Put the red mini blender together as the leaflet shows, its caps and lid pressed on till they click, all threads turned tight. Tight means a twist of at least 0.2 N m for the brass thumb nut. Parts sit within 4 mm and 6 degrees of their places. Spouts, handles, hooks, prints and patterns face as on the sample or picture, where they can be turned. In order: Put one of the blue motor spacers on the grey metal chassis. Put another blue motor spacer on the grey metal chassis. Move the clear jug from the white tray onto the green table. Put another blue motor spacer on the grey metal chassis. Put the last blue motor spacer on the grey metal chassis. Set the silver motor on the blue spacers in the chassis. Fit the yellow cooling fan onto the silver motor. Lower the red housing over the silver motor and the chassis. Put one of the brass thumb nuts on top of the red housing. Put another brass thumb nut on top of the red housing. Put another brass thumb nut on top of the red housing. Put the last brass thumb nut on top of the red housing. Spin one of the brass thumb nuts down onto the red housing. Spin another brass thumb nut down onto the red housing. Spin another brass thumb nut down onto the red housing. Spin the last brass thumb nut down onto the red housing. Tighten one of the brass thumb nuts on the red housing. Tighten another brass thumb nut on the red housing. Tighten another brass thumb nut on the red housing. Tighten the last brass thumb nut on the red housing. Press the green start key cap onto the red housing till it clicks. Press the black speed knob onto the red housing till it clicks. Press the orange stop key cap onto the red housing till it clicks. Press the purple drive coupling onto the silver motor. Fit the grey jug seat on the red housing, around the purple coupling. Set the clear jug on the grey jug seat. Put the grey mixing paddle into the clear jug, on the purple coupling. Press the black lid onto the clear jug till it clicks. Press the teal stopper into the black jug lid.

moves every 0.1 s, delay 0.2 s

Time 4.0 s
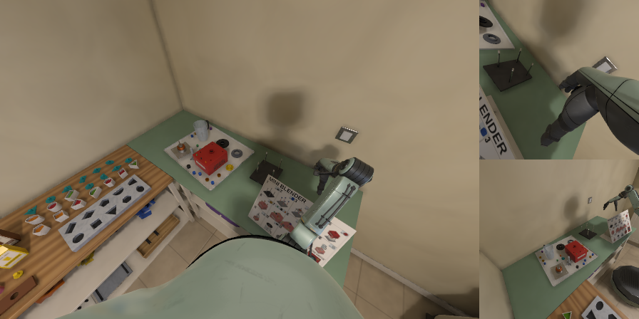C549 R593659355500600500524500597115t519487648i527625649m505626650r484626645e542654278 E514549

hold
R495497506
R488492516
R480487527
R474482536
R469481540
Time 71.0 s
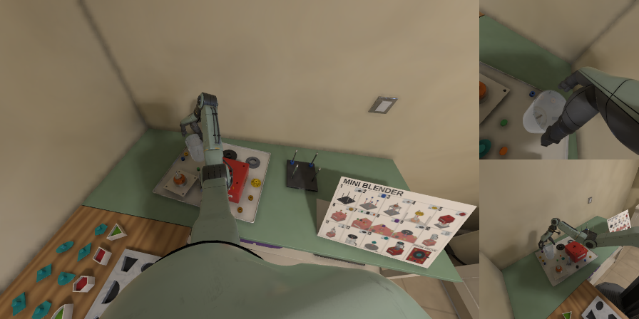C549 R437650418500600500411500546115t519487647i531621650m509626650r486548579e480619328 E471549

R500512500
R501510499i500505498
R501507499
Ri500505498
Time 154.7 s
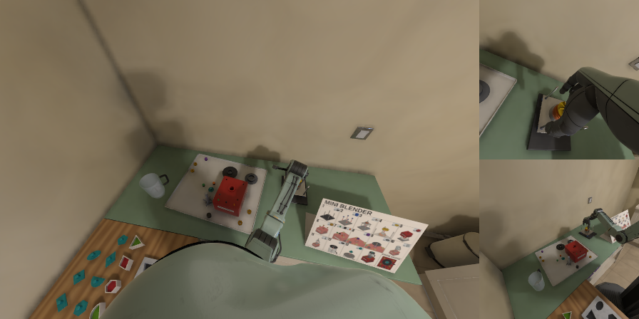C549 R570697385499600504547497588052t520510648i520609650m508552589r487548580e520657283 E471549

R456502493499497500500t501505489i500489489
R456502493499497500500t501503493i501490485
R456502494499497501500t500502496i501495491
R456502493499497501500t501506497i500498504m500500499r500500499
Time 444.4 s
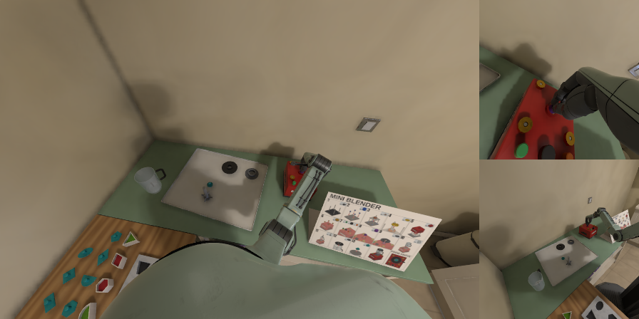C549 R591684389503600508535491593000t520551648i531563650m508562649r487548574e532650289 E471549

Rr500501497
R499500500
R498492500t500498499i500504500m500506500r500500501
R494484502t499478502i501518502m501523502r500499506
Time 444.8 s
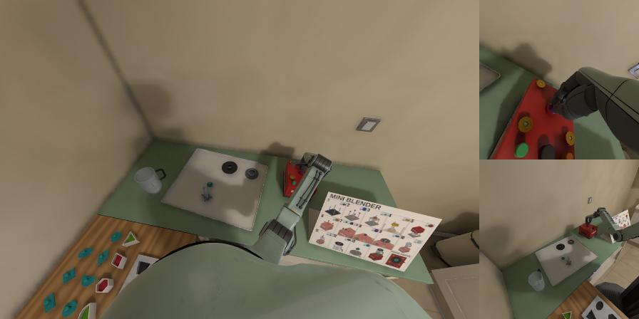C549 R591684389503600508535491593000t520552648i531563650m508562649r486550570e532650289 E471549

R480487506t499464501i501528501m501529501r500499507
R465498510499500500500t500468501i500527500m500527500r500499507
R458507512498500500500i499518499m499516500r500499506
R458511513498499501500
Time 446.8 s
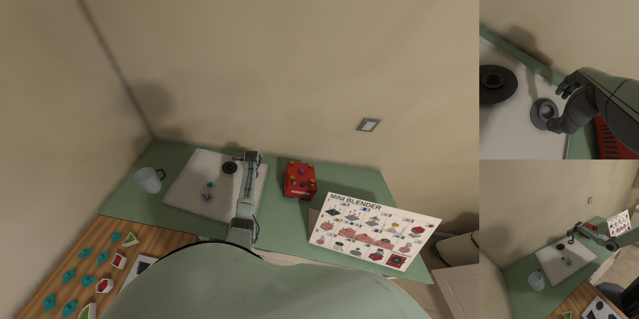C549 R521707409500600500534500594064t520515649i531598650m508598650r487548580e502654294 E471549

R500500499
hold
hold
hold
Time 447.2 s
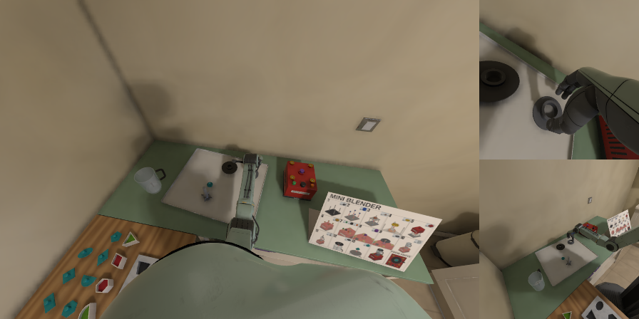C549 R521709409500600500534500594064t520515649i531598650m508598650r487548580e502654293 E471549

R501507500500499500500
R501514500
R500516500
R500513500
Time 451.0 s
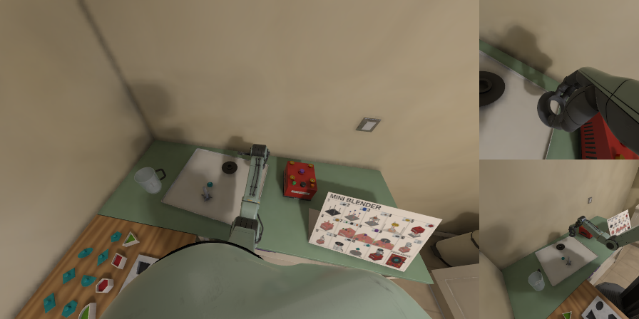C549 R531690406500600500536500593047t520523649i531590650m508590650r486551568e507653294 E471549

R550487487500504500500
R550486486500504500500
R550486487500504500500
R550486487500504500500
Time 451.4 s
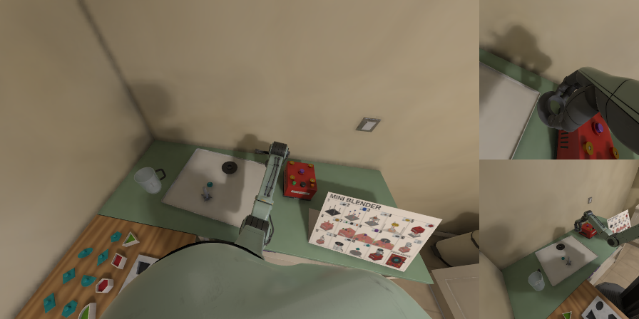C549 R553683400499600501541500591047t520523649i531590650m508590650r486551568e515652294 E471549

R549487487500504500500
R549488487500504500500
R548491487500504500500
R538500489500504500500
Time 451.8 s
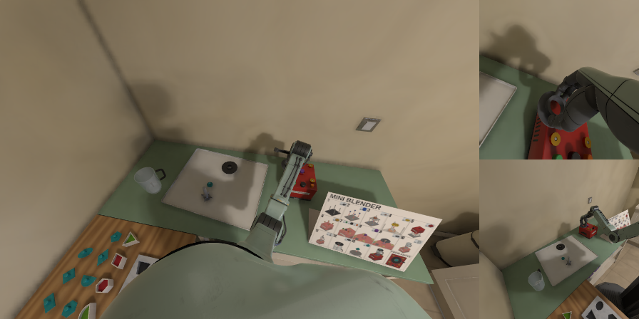C549 R575677394498600501547500588047t520523649i531590650m508590650r486551568e525648295 E471549

R521513494
R508517497
R501510499
hold
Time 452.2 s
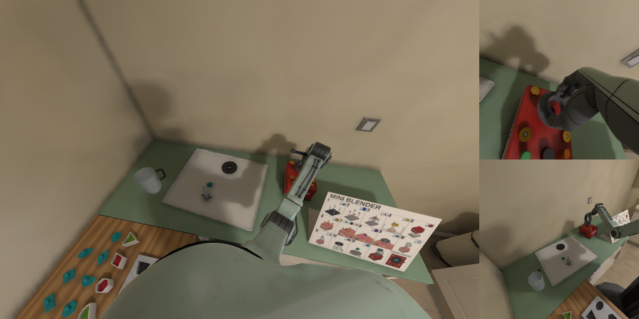C549 R591677390497600501551501586047t520523649i531590650m508590650r486551568e533645295 E471549

hold
R500499500
hold
R499500500
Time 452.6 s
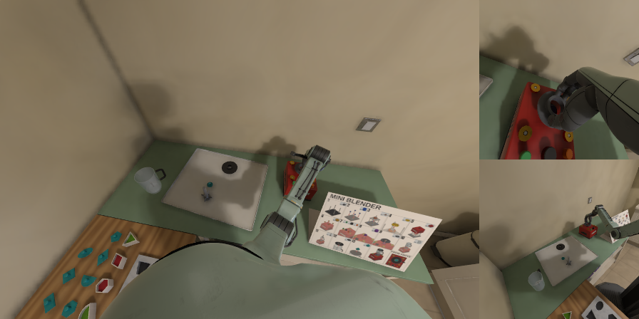C549 R592680390498600501551500586047t520523649i531590650m508590650r486551568e533646294 E471549

R499505500500500499500
R499510500
R499510499
R500508500
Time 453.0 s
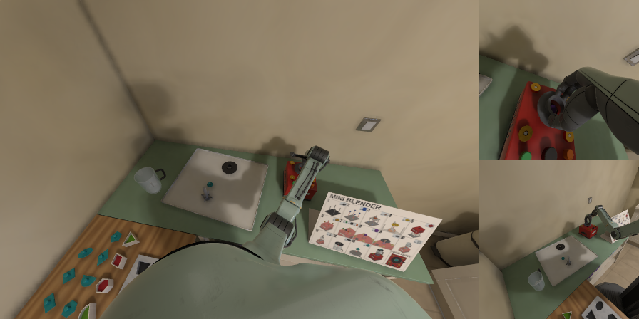C549 R591682390499600501551500586047t520523649i531590650m508590650r486551568e532646293 E471549

R500506500
R500506500
hold
hold
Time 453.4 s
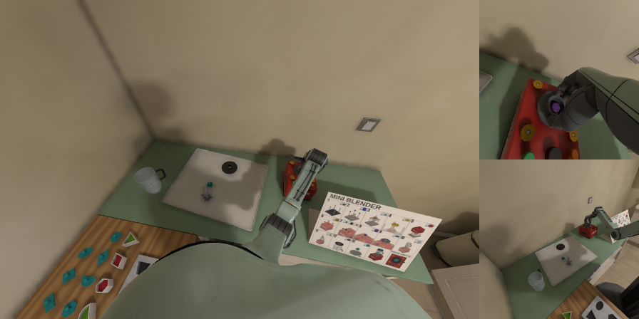C549 R591685390499600501551500586047t520523649i531590650m508590650r486551568e532647293 E471549

hold
R500501500
R500500499
R500500500
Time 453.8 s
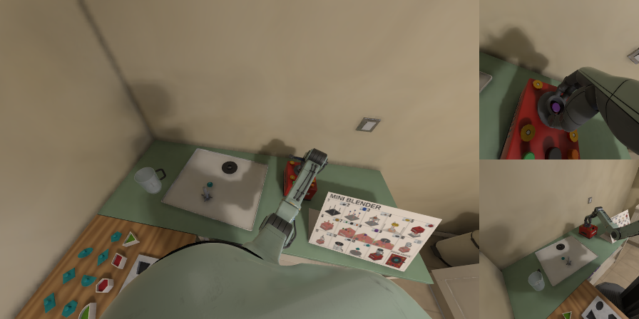C549 R591685390499600501551500586047t520523649i531590650m508590650r486551568e532647293 E471549

R500500501
R499500501
R499500500
hold
R499500499
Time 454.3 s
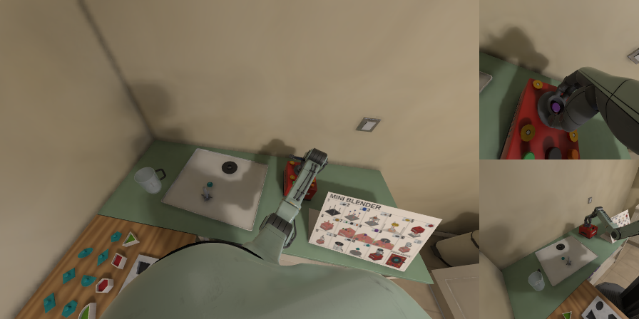C549 R591685390499600501551500586047t520523649i531590650m508590650r486551568e532647293 E471549

R500500498
hold
hold
R501500500
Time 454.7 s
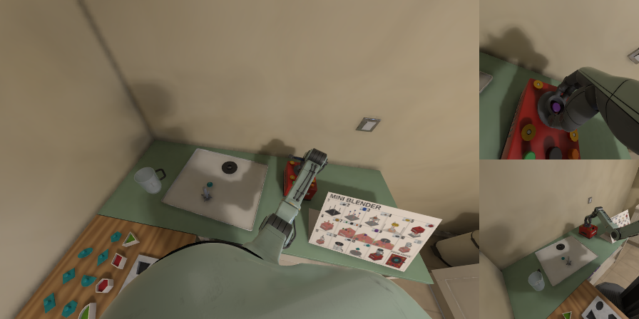C549 R591685390499600501551500586047t520523649i531590650m508590650r486551568e532647293 E471549

hold
hold
R501499501
hold
R500500501
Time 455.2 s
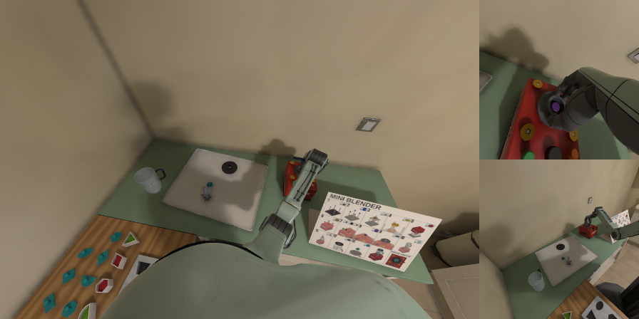C549 R591685389499600501551500586047t520523649i531590650m508590650r486551568e532647292 E471549

hold
R499500501
hold
hold
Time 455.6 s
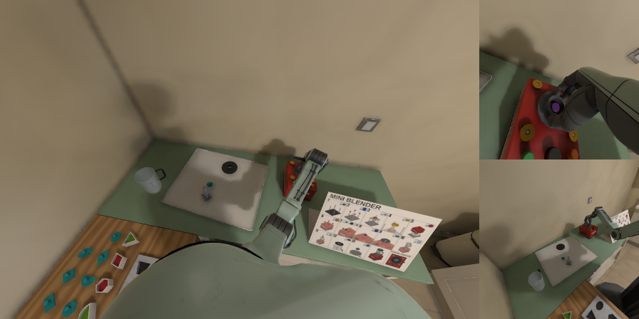C549 R592685390498600501551500586047t520523649i531590650m508590650r486551568e532647293 E471549

R499501500
R499502500
R499503500
hold
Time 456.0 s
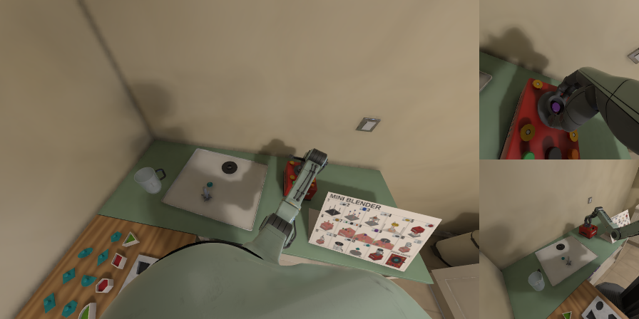C549 R591685390499600501551500586047t520523649i531590650m508590650r486551568e532647293 E471549

R500501500
hold
hold
R500502500
R499504500
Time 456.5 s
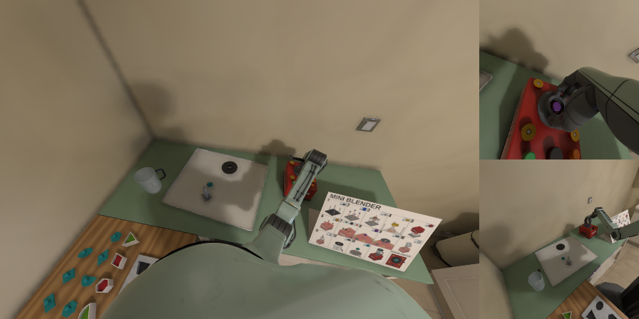C549 R591686390499600501551500586047t520523649i531590650m508590650r486551568e532647293 E471549

hold
R500501501
hold
hold
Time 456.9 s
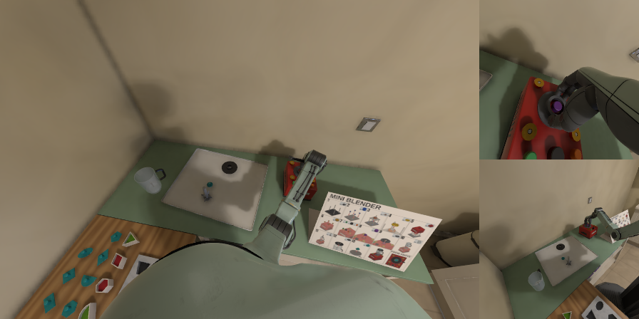C549 R591687390499600501551500586047t520523649i531589650m508590650r486551568e531647292 E471549

R499500500t502520496i499490499m500491498r500500499
Rt501507499i500497499m500497499r500500499
Rt500499500i500501500m500501500r500500501
Rr500500501
Ri500501500m500501500
Rt501500500i500501500m500501500
Rt501498500i500503500m500503500
Rt500493500i500506500m500507500r500499503
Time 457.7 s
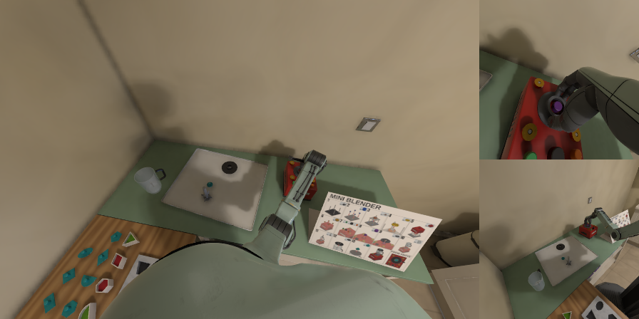C549 R591687390499600501551500586051t519521649i531591650m508591650r486551568e531647292 E471549

Rt500490500i500509500m500509500r500499506
Rt500490500i499510500m500510500r500499506
Rt500490500i499510500m500510500r500499506
Rt500490500i500510500m500510500r500498505
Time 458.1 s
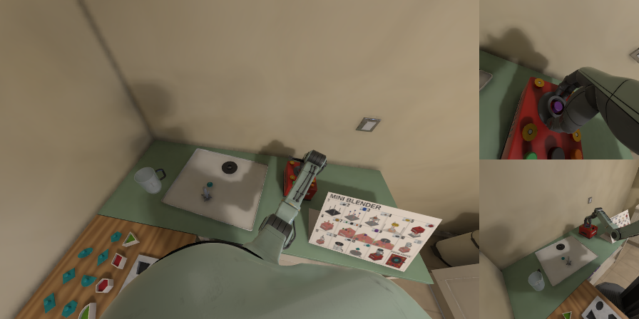C549 R591687390499600501551500586067t520513649i531599650m508600650r487550573e531647292 E471549

Rt500489500i500511500m500510500
Rt500489500i500511500m500511500r500499502
Rt500489500i500510500m500511500
Rt500490499i500507500m500511500r500500501
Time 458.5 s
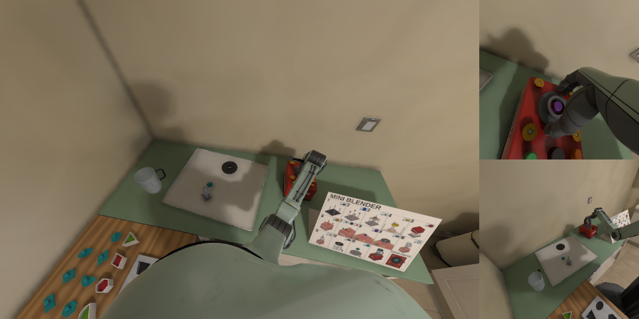C549 R591687390499600501551500586090t520502649i531611650m508611650r487548578e531647292 E471549

Rt500493499i500506499
Rt500496499i500504499
hold
hold
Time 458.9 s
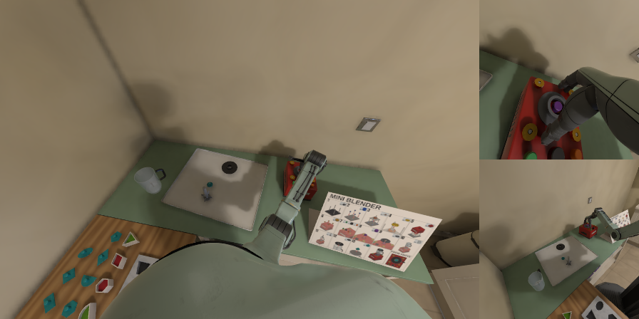C549 R591687390499600501551500586115t519489648i531623650m508625650r487548580e531647292 E471549

hold
R500499500
R500497500
R496487500
R489478500500499499500
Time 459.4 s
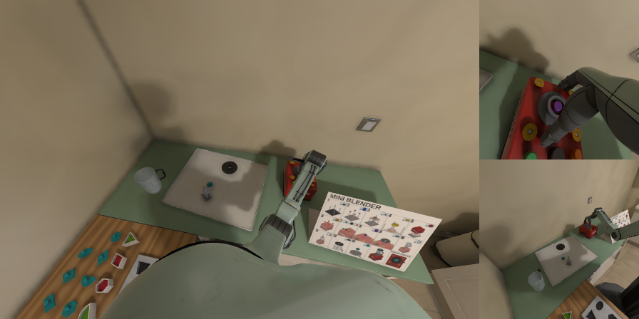C549 R591687390499600501551500586115t519487647i531625649m508625650r487548580e531647292 E471549

R471481499500496499500
R454490498500494500500
R445496498500493501500
R443498498499493501500
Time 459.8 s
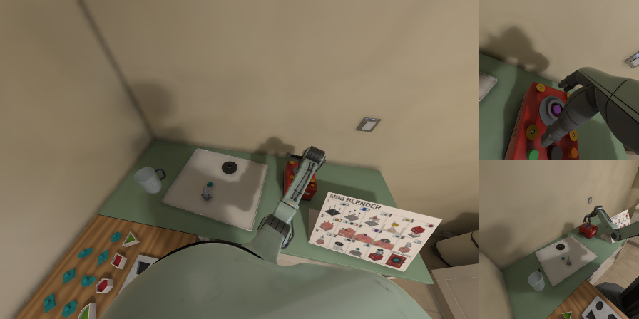C549 R585680390500600501549499587115t519487647i531626649m508626650r487548580e528649292 E471549

R444499498499493500500
R445500498500492500500
R444500498500492501500
R444499498499493501500
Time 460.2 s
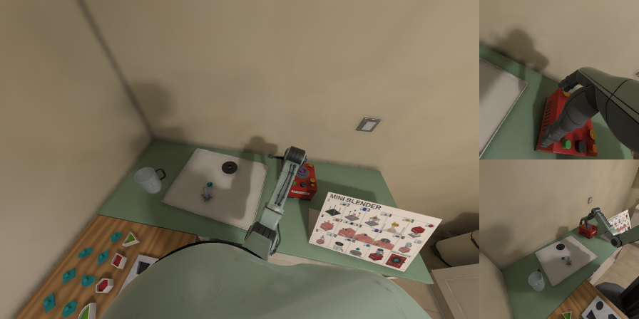C549 R561679389500600501540499592115t519487647i531626649m508626650r487548580e518655287 E471549

R444498499499493501500
R444499498499492501500
R445499498500492501500
R445500498500493501500
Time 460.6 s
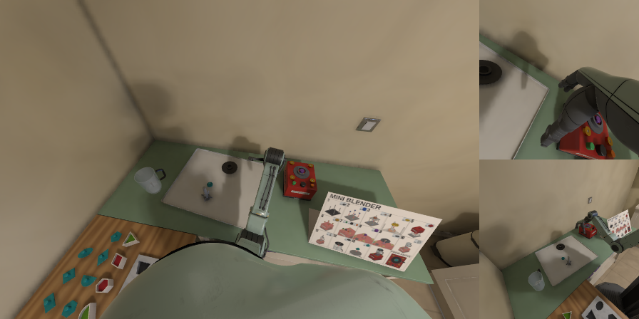C549 R537678388500600501529499596115t519487647i531626649m508626650r487548580e509659284 E471549

R445499498500493500500
R444499498500493500500
R444499498500493501500
R445499498500492501500
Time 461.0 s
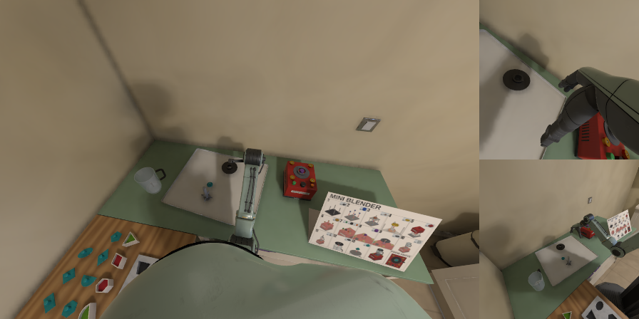C549 R512678387500600501518499598115t519487647i531626649m508626650r487548580e500661280 E471549

R445499498499492501500
R445499498499493501500
R445498498500493500500
R445498498500493500500
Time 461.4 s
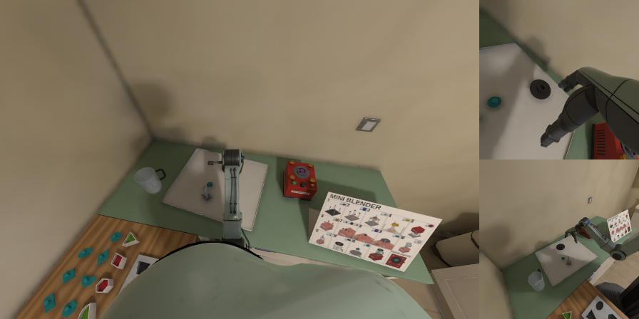C549 R488677386500600500507500600115t519487647i531626649m508626650r487548580e493661280 E471549

R445498498500493501500
R445498499500492501500
R445499498500492501500
R445499498500493501500
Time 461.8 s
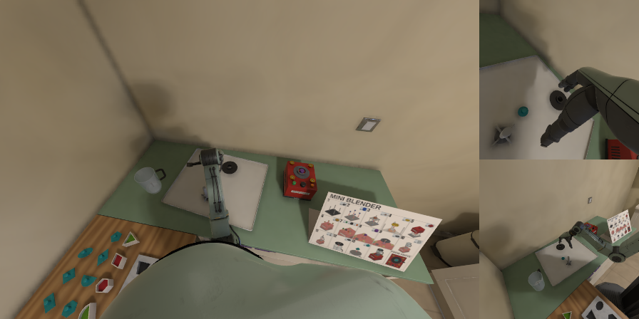C549 R463677385500600500496500600115t519487647i531626649m508626650r487548580e486660281 E471549

R445499498500493500500
R445499498500493500500
R445498498500493501500
R445498498500493501500
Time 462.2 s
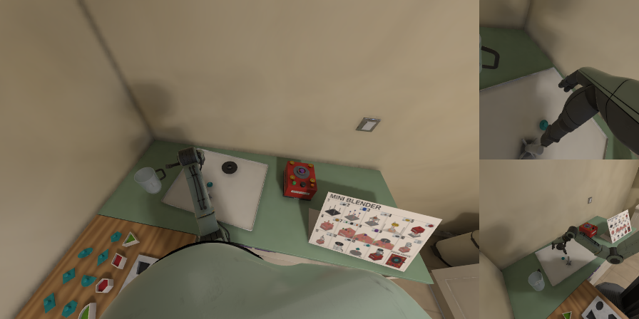C549 R438676384500600500485500599115t519487647i531626649m508626650r487548580e477658284 E471549

R445498498501492501500
R446498498501492501500
R445499498500493501500
R445499498500493500500
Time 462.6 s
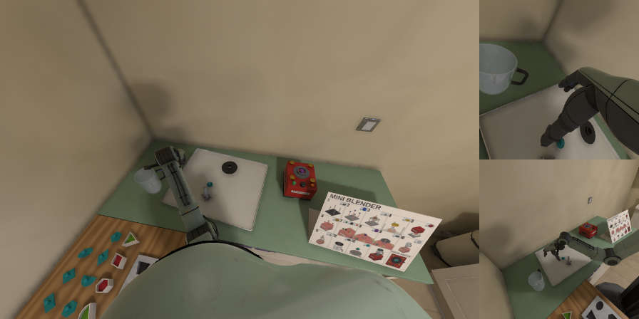C549 R414676383500600500474500597115t519487647i531626649m508626650r487548580e467653288 E471549

R445498498501493500500
R445498498501493501500
R446498498500493501500
R449499498500493501500
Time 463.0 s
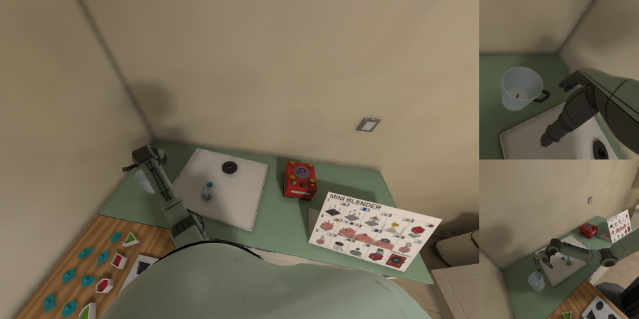C549 R390675382501600500464500593115t519487647i531626649m508626650r487548580e455646292 E471549

R462506499501495501500
R478512500501497501500
R492509500
hold
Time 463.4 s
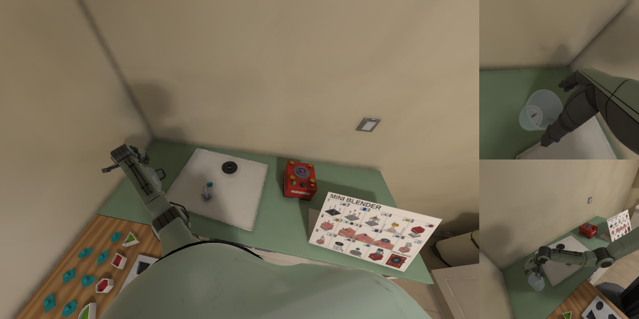C549 R368676381501600500455500589115t519487647i531626649m508626650r487548580e444637295 E471549

R502500500500500501500
hold
R500502500
R501509499
